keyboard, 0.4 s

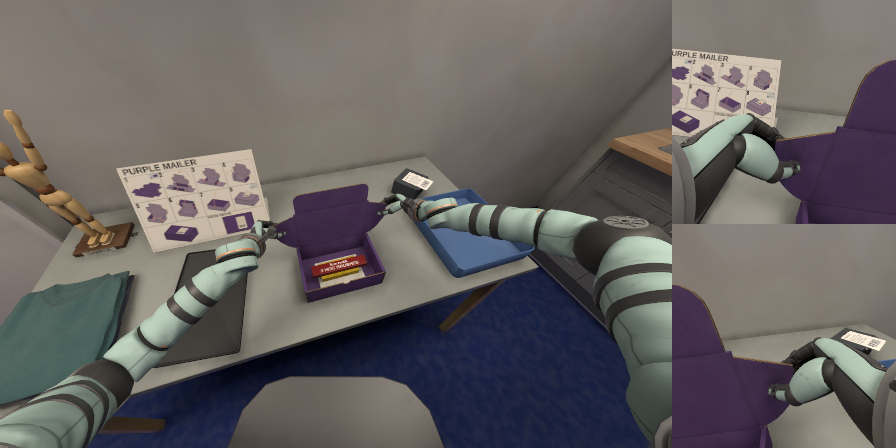R 141 509 519, -76 64 12, 16 0 99, 9, tips 13 29 105, 18 51 105, 3 50 105. L -163 509 433, 58 64 50, 65 0 -76, 9, tips 13 -28 104, 18 -49 106, 3 -50 106. Base. Head 0 45. Camera 685, 0 74 67, 100 0 0

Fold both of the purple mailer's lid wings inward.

R> x5 thumb 0 -1 -1 index 0 -4 0 L> x9 thumb -1 -2 -1 index 0 3 -1 middle 0 1 0
